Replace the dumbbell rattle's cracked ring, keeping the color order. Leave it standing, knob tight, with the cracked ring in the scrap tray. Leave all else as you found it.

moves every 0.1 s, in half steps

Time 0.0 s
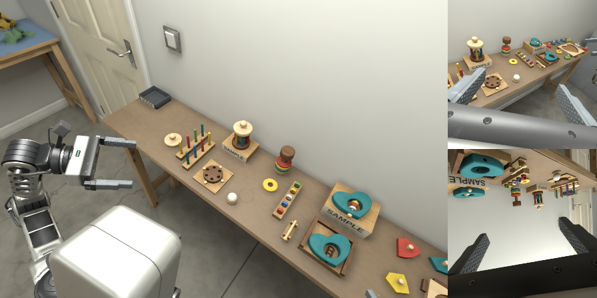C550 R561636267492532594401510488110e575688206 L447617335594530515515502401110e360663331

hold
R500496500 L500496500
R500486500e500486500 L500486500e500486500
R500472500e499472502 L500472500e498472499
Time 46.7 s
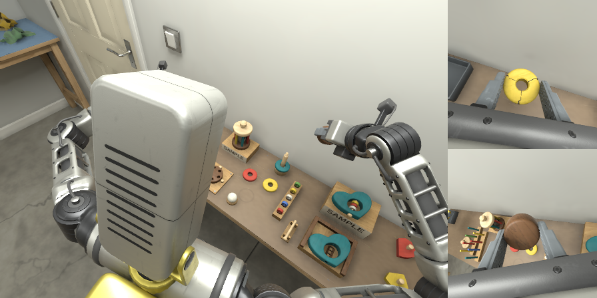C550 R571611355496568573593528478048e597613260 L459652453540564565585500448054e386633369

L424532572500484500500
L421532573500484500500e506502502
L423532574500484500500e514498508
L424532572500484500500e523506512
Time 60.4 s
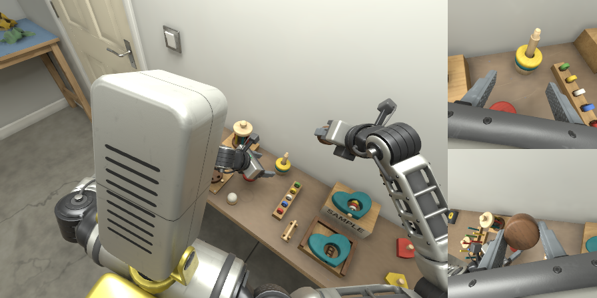C550 R571611355496568573593528478048e597613260 L541668371571561534543500410078e434650375

L418522482498484506500
L430520485498486506500
L448516489498490504500
L468510493499494502503
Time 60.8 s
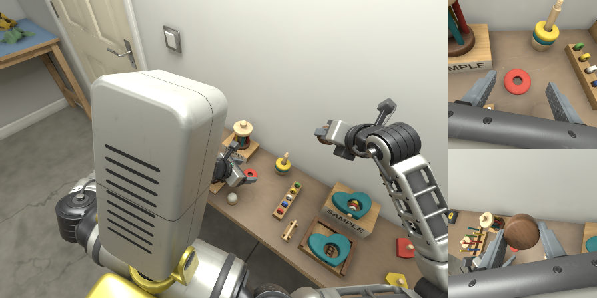C550 R571611355496568573593528478048e597613260 L525672368566564540552500414078e425653375

L486506496
L496502500
hold
hold
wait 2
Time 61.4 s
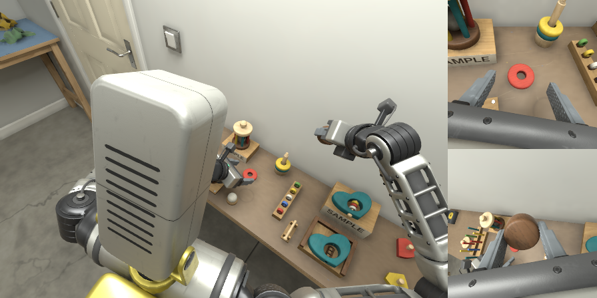C550 R571611355496568573593528478048e597613260 L523673367565564540552500415081e423654375

L506506502500500500497
L511516505500500500494
L519528511
L524534515500500500497
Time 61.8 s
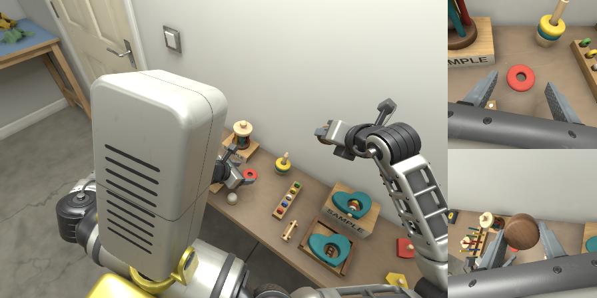C550 R571611355496568573593528478048e597613260 L525675368565564540552500415075e425655374

L524532515e512506497
L519528512
L514520508
L511514505
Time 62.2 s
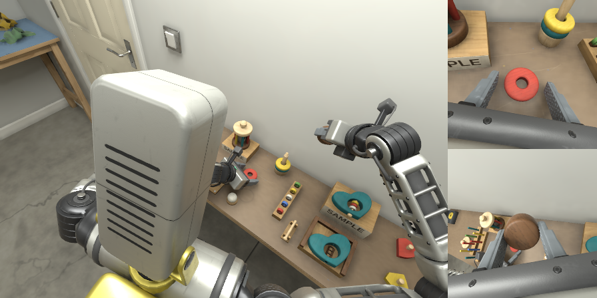C550 R571611355496568573593528478048e597613260 L530682371565564540553500415072e427657373

L506506502
L500502500500500500497
hold
L499500502500500500492
